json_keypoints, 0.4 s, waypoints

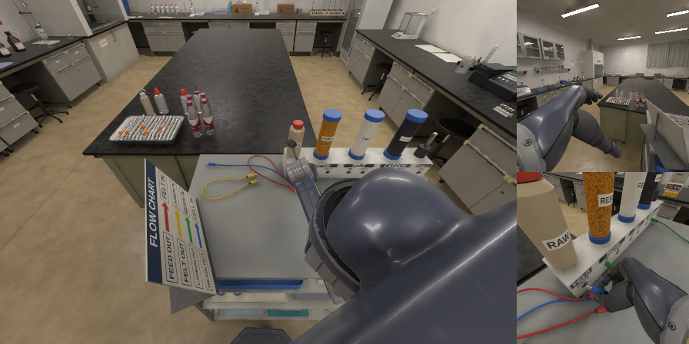R 405 -564 82, 54 -10 -83, -34 -94 -10, 2, tips 16 34 124, 16 58 126, 7 45 63, -10 43 56, -22 42 51. L 261 441 452, 36 -71 -61, -87 0 -50, 96, tips 15 12 123, 21 -106 124, 4 -106 125, -13 -107 122, -28 -104 102. Base. Head -42 46. Camera 91 -54 692, 51 -47 -72, -68 -74 0
{"right": {"points": [339.3, -551.4, 182.1, 408.5, -553.5, 83.4, 401.0, -574.3, 81.1], "thumb": [16.2, 34.1, 124.2], "index": [15.7, 57.8, 126.0], "middle": [6.7, 44.8, 62.9], "ring": [-10.0, 43.3, 55.7], "little": [-21.9, 42.3, 50.5]}, "left": {"points": [218.4, 526.3, 525.0, 211.0, 441.2, 422.7, 311.3, 441.5, 480.9], "thumb": [15.1, 12.0, 123.1], "index": [21.1, -105.7, 124.2], "middle": [4.0, -106.2, 125.3], "ring": [-12.5, -106.9, 121.5], "little": [-28.1, -104.4, 102.2]}, "base": [0.0, 0.0, 0.000], "head": [-0.741, 0.803]}

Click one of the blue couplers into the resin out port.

{"right": {"points": [257.0, -594.7, 180.6, 322.4, -615.4, 81.6, 310.4, -631.3, 79.1], "thumb": [18.2, 59.1, 114.2], "index": [20.7, 31.8, 114.0], "middle": [6.7, 44.8, 62.8], "ring": [-10.1, 43.6, 55.6], "little": [-21.6, 42.3, 50.5]}, "left": {"points": [218.4, 526.4, 524.8, 211.0, 441.2, 422.5, 311.4, 441.7, 480.7]}, "head": [-0.739, 0.802]}
